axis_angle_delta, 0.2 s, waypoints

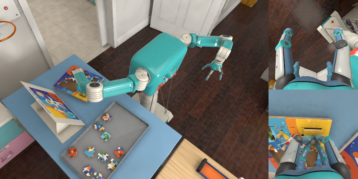R -307 -492 58, -1 0 -100, -47 -88 1, 7, tips 0 -11 122, 9 0 123, 0 10 123, -11 0 123. L 368 205 211, 0 0 -100, 0 -100 0, 126, tips 0 73 123, 73 0 123, 0 -73 123, -73 0 123. Base. Camera 482 -903 1277, -34 46 -82, 76 65 5

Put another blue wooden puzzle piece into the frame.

right position: -0.1 0.0 -0.7; rotation: -0.13 0.87 -0.48 0.1; gripper: 0.0; thumb: 0.0 0.6 -0.3; index: -1.2 0.0 -0.7; middle: 0.0 -1.1 -0.6; ring: 1.2 0.0 -0.6
left position: 0.0 0.0 0.0
